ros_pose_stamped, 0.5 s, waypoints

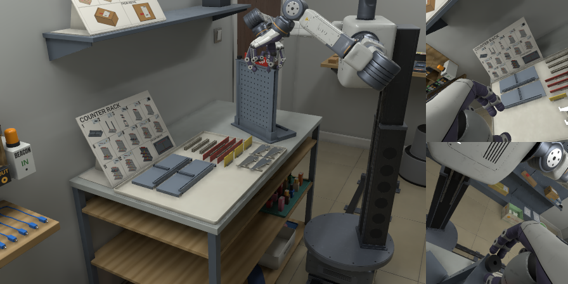R 419 34 369, -1 0 -100, -88 47 1, 30, tips 15 24 124, 24 69 126, 6 70 125, -10 41 66, -22 39 59. L 450 462 457, 0 0 -100, -100 7 0, 33, tips 15 -23 125, 24 -70 125, 6 -71 125, -10 -40 66, -21 -39 59. Base. Camera 364 1865 791, 17 -90 -40, -98 -18 -2
right_pose: {position: {x: 0.4187, y: 0.0337, z: 0.3693}, orientation: {x: 0.513, y: -0.858, z: -0.003, w: 0.002}}
right_gripper: {position: 0.0302}
right_thumb: {thumb_x: 0.0146, thumb_y: 0.0242, thumb_z: 0.1242}
right_index: {index_x: 0.0235, index_y: 0.0692, index_z: 0.1256}
right_middle: {middle_x: 0.0063, middle_y: 0.0696, middle_z: 0.1251}
right_ring: {ring_x: -0.0100, ring_y: 0.0406, ring_z: 0.0658}
right_little: {little_x: -0.0216, little_y: 0.0386, little_z: 0.0594}
left_pose: {position: {x: 0.4500, y: 0.4616, z: 0.4569}, orientation: {x: -0.681, y: 0.732, z: 0.002, w: 0.000}}
left_gripper: {position: 0.0325}
left_thumb: {thumb_x: 0.0146, thumb_y: -0.0228, thumb_z: 0.1245}
left_index: {index_x: 0.0241, index_y: -0.0700, index_z: 0.1252}
left_middle: {middle_x: 0.0061, middle_y: -0.0705, middle_z: 0.1255}
left_ring: {ring_x: -0.0097, ring_y: -0.0404, ring_z: 0.0661}
left_little: {little_x: -0.0215, little_y: -0.0391, little_z: 0.0594}
base: {forward: 0.0000, left: 0.0000, turn_left: 0.000}

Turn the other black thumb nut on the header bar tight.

right_pose: {position: {x: 0.4185, y: 0.0338, z: 0.3690}, orientation: {x: 0.606, y: -0.795, z: 0.002, w: 0.001}}
right_gripper: {position: 0.0308}
right_thumb: {thumb_x: 0.0149, thumb_y: 0.0233, thumb_z: 0.1243}
right_index: {index_x: 0.0236, index_y: 0.0692, index_z: 0.1256}
right_middle: {middle_x: 0.0063, middle_y: 0.0705, middle_z: 0.1251}
right_ring: {ring_x: -0.0100, ring_y: 0.0406, ring_z: 0.0659}
right_little: {little_x: -0.0213, little_y: 0.0384, little_z: 0.0593}
left_pose: {position: {x: 0.4497, y: 0.4612, z: 0.4572}, orientation: {x: -0.684, y: 0.730, z: 0.001, w: 0.000}}
left_gripper: {position: 0.0330}
left_thumb: {thumb_x: 0.0151, thumb_y: -0.0230, thumb_z: 0.1248}
left_index: {index_x: 0.0242, index_y: -0.0701, index_z: 0.1259}
left_middle: {middle_x: 0.0058, middle_y: -0.0702, middle_z: 0.1256}
left_ring: {ring_x: -0.0104, ring_y: -0.0402, ring_z: 0.0657}
left_little: {little_x: -0.0209, little_y: -0.0388, little_z: 0.0595}
base: {forward: -0.0003, left: -0.0005, turn_left: -0.001}
